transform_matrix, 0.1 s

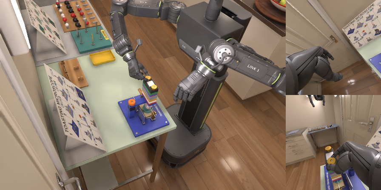R 409 6 245, -56 52 -64, 69 73 0, 10, tips 10 23 103, 13 54 106, 6 37 53, -8 36 47, -19 35 43. L 471 281 420, 0 0 -100, -100 4 0, 33, tips 13 -8 105, 12 -70 105, 5 -37 62, -9 -34 56, -18 -33 50. Base. Camera 926 606 1046, -41 -50 -76, -81 58 6
right matrix: -0.467 0.688 -0.556 0.409 0.445 0.726 0.525 0.006 0.764 -0.002 -0.645 0.245; gripper: 0.010; thumb: 0.010 0.023 0.103; index: 0.013 0.054 0.106; middle: 0.006 0.037 0.053; ring: -0.008 0.036 0.047; little: -0.019 0.035 0.043
left matrix: -0.041 -0.999 -0.002 0.471 -0.999 0.041 -0.002 0.281 0.002 0.002 -1.000 0.420; gripper: 0.033; thumb: 0.013 -0.008 0.105; index: 0.012 -0.070 0.105; middle: 0.005 -0.037 0.062; ring: -0.009 -0.034 0.056; little: -0.018 -0.033 0.050
base: 0.000 0.000 0.000

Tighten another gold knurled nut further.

right matrix: -0.462 0.693 -0.553 0.410 0.451 0.721 0.526 0.005 0.763 -0.006 -0.646 0.242; gripper: 0.012; thumb: 0.011 0.022 0.103; index: 0.013 0.056 0.106; little: -0.018 0.035 0.042
left matrix: -0.041 -0.999 -0.002 0.471 -0.999 0.041 -0.001 0.280 0.001 0.002 -1.000 0.420; thumb: 0.013 -0.008 0.104; little: -0.017 -0.032 0.049
